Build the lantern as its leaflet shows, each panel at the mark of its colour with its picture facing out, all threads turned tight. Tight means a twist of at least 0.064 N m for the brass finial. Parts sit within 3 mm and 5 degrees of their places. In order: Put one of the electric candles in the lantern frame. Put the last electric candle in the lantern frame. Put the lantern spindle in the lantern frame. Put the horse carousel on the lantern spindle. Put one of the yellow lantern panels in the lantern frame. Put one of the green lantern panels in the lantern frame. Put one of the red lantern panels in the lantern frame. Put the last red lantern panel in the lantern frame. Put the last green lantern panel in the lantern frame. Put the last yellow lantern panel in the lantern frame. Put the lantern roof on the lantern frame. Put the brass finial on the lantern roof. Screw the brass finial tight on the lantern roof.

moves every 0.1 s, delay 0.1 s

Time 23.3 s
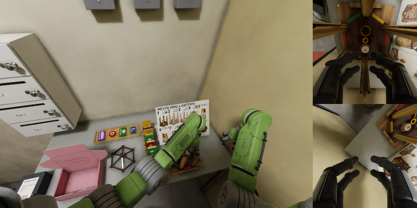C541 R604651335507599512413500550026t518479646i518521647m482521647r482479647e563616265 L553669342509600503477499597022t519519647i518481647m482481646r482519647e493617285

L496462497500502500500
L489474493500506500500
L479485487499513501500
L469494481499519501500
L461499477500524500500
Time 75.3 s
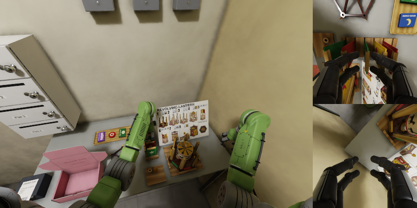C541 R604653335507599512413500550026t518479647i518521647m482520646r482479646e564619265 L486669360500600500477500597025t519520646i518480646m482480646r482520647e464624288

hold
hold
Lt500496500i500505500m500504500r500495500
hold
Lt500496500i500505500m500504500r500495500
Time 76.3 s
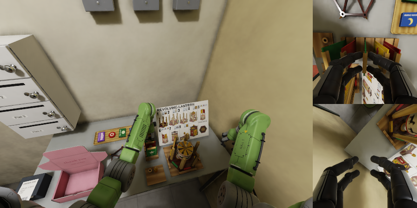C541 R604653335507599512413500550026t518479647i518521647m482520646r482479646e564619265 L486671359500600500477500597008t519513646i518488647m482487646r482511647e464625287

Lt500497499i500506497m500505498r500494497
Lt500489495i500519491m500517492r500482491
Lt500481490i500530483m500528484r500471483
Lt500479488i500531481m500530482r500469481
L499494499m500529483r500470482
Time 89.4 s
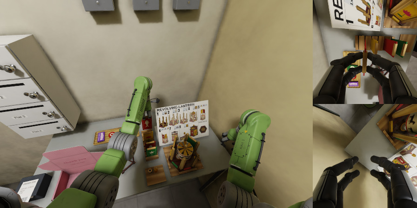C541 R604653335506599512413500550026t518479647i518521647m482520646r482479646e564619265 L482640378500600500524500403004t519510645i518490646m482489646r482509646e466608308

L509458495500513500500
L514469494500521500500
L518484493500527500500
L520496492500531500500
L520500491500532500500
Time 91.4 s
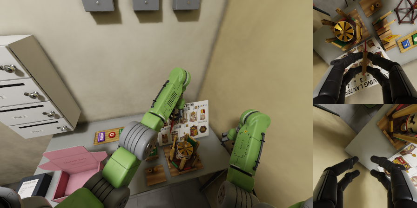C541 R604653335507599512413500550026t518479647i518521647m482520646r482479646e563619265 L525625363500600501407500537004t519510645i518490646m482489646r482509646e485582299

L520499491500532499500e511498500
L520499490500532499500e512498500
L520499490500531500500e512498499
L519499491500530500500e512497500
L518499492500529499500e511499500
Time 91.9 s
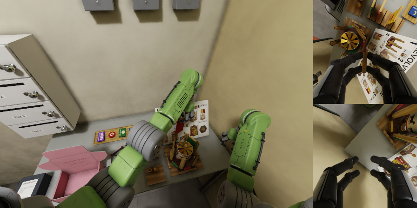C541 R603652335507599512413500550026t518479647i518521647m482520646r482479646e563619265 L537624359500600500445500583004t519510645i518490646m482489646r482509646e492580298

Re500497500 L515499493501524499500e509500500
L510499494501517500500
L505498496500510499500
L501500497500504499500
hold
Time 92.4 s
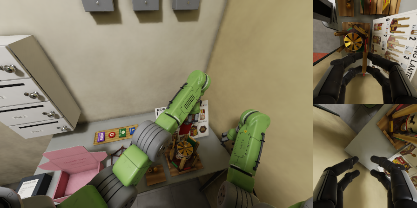C541 R603653335506599512413500550026t518479647i518521647m482520646r482479646e563619265 L544625357501600500476500597004t519510645i518490646m482489646r482509646e495579298

hold
L498499499500500500500
hold
hold
L494501500500499500500
L490503502500498500500
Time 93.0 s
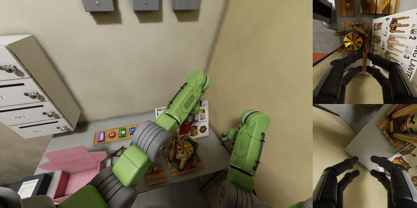C541 R603653335506599512413500550026t518479647i518521647m482520646r482479646e563619265 L543625357501600500476500597004t519510645i518490646m482489646r482509646e495579298

L492507502
L495509501500499500500
L497511499
L499512498
L499515498
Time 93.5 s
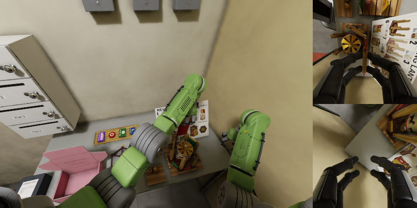C541 R603653335507599512413500550026t518479647i518521647m482520646r482479646e563619265 L541630358500600500474500597004t519510645i518490646m482489646r482509646e494583298

L499520498
L498528499
L498536499
L498540499
L499540499
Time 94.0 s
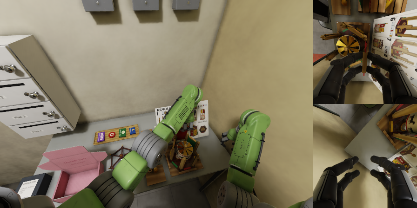C541 R603653335507599512413500550026t518479647i518521647m482520646r482479646e563619265 L541646358500600500474500597004t519510645i518490646m482489646r482509646e494592298

L499539498
L499535498
L498527499
L498517499
L499511499
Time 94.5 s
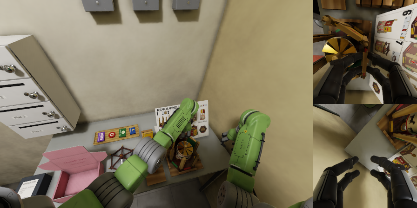C541 R603653335506599512413500550026t518479647i518521647m482520646r482479646e563619265 L541664358500600500474500597004t519510645i518490646m482489646r482509646e493602297

L499509498
hold
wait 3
L499501499
hold
hold
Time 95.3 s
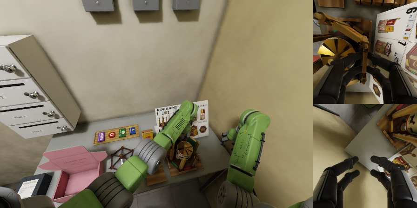C541 R603653335506599512413500550026t518479647i518521647m482520646r482479646e563619265 L541667358500600500474500597004t519510645i518490646m482489646r482509646e493604297

L499500499t500485493i500524488m500523488r500478488
Lt500495498i500509497m500508497r500492497
L499499499t500501500i500499500m500499500r500501500
L498497499t500501500i500499500m500499500
L498491499t500501500i500499500m500499500r500501500
L498483499t500502500i500498500m500498500r500501500
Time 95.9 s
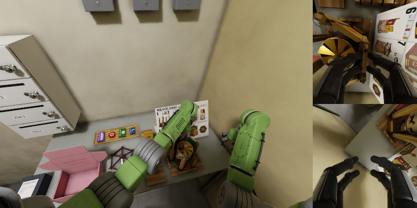C541 R603653335506599512413500550026t518479647i518521647m482520646r482479646e563619265 L541667358500600500474500597008t519512646i518488647m482487646r482511647e493604297

L492476497t500506500i500494500m500495500r500507500
L483474496t500507500i500492499m500493500r500508500
L471484494i500494500m500495500r500507500
L460496492
L453503491499501501500r500502500
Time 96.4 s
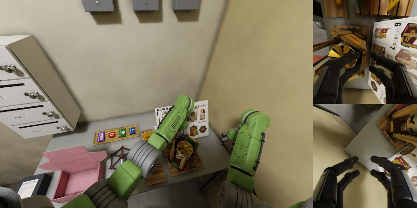C541 R603653335506599512413500550026t518479647i518521647m482520646r482479646e563619265 L532657357501600501474500597023t519519646i518481646m482480646r482519647e488604295

Re501501501 L450504492e472510486
L449505492
L450505491500501501500
L450505491
L452504491
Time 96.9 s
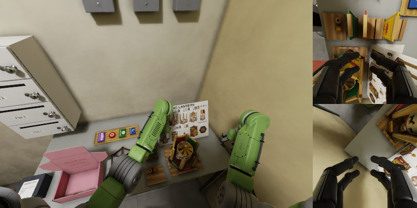C541 R604654335506599512413500550026t518479647i518521647m482520646r482479646e564620265 L506660352501600501476499597024t519520646i518480647m482480646r482520647e473612285

L459504493
L468504495499501501500
L480507496
L490509497
L496506499
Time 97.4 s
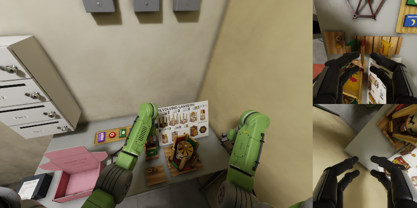C541 R604653335507599512413500550026t518479647i518521647m482520646r482479646e564620266 L489663350500600500477500597024t519520646i518480647m482480646r482520647e464616279

L498502499
hold
hold
L500505498
L500511497
L500513498
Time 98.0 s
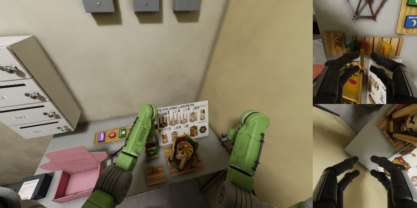C541 R604653335507599512413500550026t518479647i518521647m482520646r482479646e564620265 L489665350500600500477500597024t519520646i518480647m482480646r482520647e463617278

L500511499
L499510500
L499508501
L499504500
hold
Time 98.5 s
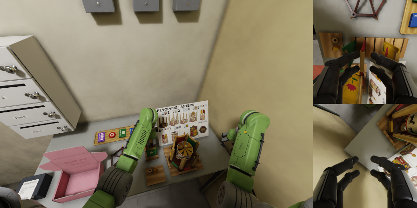C541 R604653335507599512413500550026t518479647i518521647m482520646r482479646e564620265 L489672350500600500477500597024t519520646i518480647m482480646r482520647e463620278

hold
Lt500496500i500505500m500504500r500495500
hold
Li500505500m500504501r500495500
Lt500496501i500505500m500504501r500495500
Li500505500m500505500r500495500
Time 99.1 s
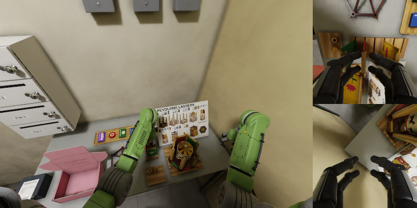C541 R604653335507599512413500550026t518479647i518521647m482520646r482479646e564620265 L489672350500600500477500597015t519516646i518485647m482483647r482516647e463620278

Lt500496500i500505500m500506499r500495500
Lt500494500i500506500m500506500r500495500
Lt500499500i500501500m500501500r500499500
Lt500491496i500513494m500513494r500487494
Lt500484491i500525486m500524486r500476486
Lt500478487i500532480m500532481r500468480
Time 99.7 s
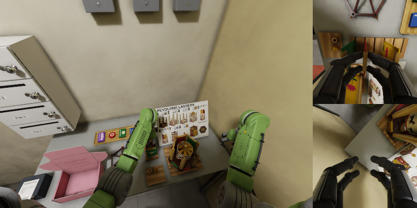C541 R604653335507599512413500550026t518479647i518521647m482520646r482479646e564620265 L489672350500600500477500597005t519511647i518490647m482489647r482510647e463620278

Lt500479488m500530482r500469481
L499495499r500470482
L499487499t500480489
L500478499
L502470499
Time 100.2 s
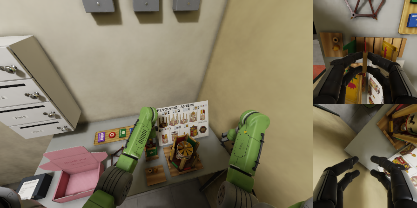C541 R604653335507599512413500550026t518479647i518521647m482520646r482479646e564620265 L489668350500600500477500597004t519510646i518490646m482490646r482509646e463619278

L506461500
L510455502
L513451503
L514451502
L515452501
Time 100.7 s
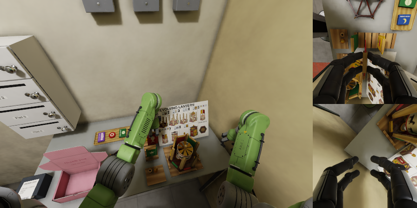C541 R604653335507599512413500550026t518479647i518521647m482520646r482479646e564620265 L494645351500600501477499597004t519510646i518490646m482490646r482509646e466607282

L517454500
L523463494
L532477485
L539489479
L543495476
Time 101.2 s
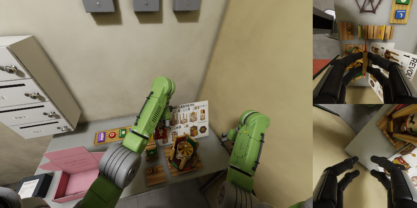C541 R604653335507599512413500550026t518479647i518521647m482520646r482479646e564620265 L509626348500600500477500597004t519510646i518490646m482490646r482509646e473591284

L544499474
L543500474
L543500474e521497495
L543499474e521494494
L541499475500501499500e522495495
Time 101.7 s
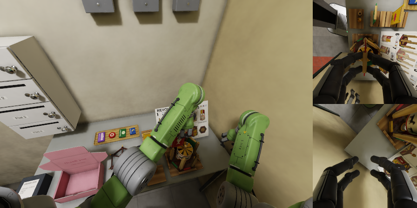C541 R604654335507599512413500550026t518479647i518521647m482520646r482479646e563620265 L533627334499600500477500597004t519510646i518490646m482490646r482509646e484591281

L538500477e523498496
L531499481
L521499487
L511499492
hold
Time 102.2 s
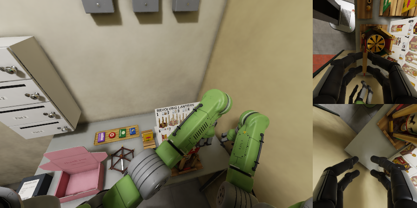C541 R603654335506599512413500550026t518479647i518521647m482520646r482479646e563620265 L551627325499600500477500597004t519510646i518490646m482490646r482509646e494589279

hold
L498499499
hold
L498500497
L495502493499499500500
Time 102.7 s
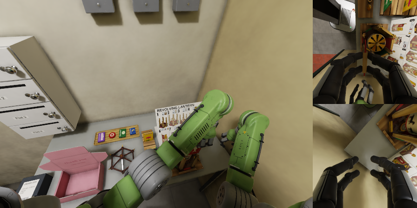C541 R603654335507599512413500550026t518479647i518521647m482520646r482479646e563620265 L551627325500600500477500597004t519510646i518490646m482490646r482509646e495589278

L494506492499498500500
L495509495
L497510497
L498511499
L499514499
